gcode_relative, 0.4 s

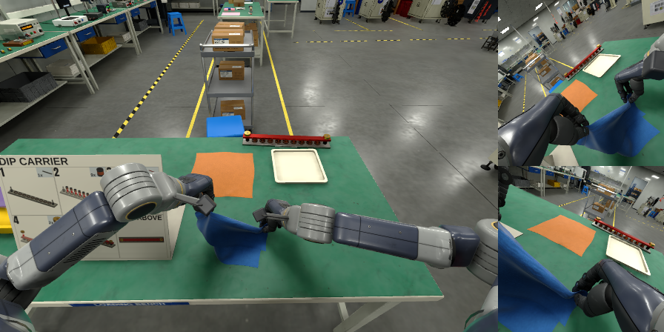R 457 -47 52, -2 31 -95, 100 5 0, 0, tips 14 39 123, 24 50 125, 4 53 124, -13 47 122, -27 49 109. L 436 104 169, 4 -10 -99, -95 30 -7, 0, tips 15 -40 125, 22 -52 126, 4 -50 126, -13 -47 121, -27 -49 110. Base. Head 0 43. Camera 116 0 613, 73 0 -68, 0 -100 0

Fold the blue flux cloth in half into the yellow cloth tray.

T1 G91 G1 X-0.5 Y0.0 Z-0.1 A0.0 B0.0 C0.0 S14.5
T1 M100 (thumb) -1.3 -23.6 6.1
T1 M100 (index) 1.6 25.7 6.0
T1 M100 (middle) -0.1 16.7 2.2
T1 M100 (ring) -0.6 20.9 1.1
T1 M100 (little) -2.1 17.8 1.1
